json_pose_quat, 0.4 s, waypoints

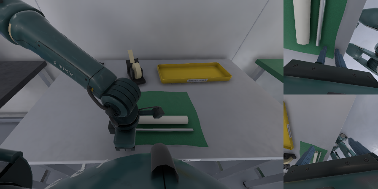R 331 -403 219, 5 14 -99, -76 -64 -13, 110. L 258 73 19, 1 1 -100, -99 -14 -1, 26. Base. Head 8 45. Camera 109 11 390, 70 10 -71, 14 -99 0
{"right": {"position": [0.331, -0.403, 0.219], "rotation": [0.074, -0.905, 0.419, 0.005], "gripper": 0.110}, "left": {"position": [0.258, 0.073, 0.019], "rotation": [0.005, -0.754, 0.657, 0.000], "gripper": 0.026}, "base": [0.000, 0.000, 0.000], "head": [0.139, 0.790]}

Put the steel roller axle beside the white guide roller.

{"right": {"position": [0.320, -0.386, 0.152], "rotation": [0.119, -0.826, 0.548, 0.064]}, "left": {"rotation": [0.006, -0.754, 0.657, 0.000]}}
